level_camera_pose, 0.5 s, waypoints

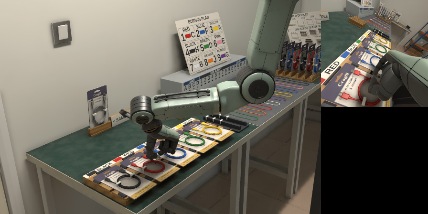R -30 646 1153, -14 99 8, 72 5 70, 5, tips 23 37 129, 25 67 131, 8 54 75, -13 51 67. Base. Camera 679, -1 37 93, 100 4 0
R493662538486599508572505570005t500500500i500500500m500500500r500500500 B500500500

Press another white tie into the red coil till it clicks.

R492663539485599506572506569000t500507496i501493495m500499501
